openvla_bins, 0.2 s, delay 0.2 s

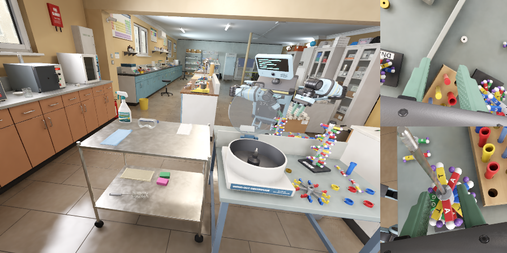R 752 -99 1323, 63 72 28, -5 40 -92, 36. L 719 -90 1085, -38 87 31, -21 -40 89, 36. Base. Camera 618, 6 -92 -40

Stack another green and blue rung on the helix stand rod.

94 126 124 127 129 136 83 138 131 119 125 129 143 83 128 128 128
